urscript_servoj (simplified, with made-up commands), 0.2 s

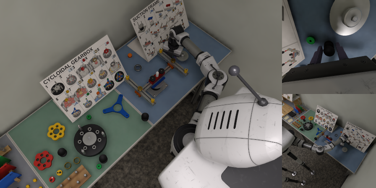R joints 78 88 -96 65 -83 88 -125, 679 -437 34, -4 12 -99, -93 -36 -1, 43. Torso joints 681. Base. Camera 215 292 1227, 31 -33 -89, -70 -71 1
servoj([1.3650, 1.5308, -1.6712, 1.1258, -1.4562, 1.5301, -2.1814])
rq_move(154)
set_torso([0.681])
set_base([0.000, 0.000, 0.0000])

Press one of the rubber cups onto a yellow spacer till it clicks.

rq_move(130)
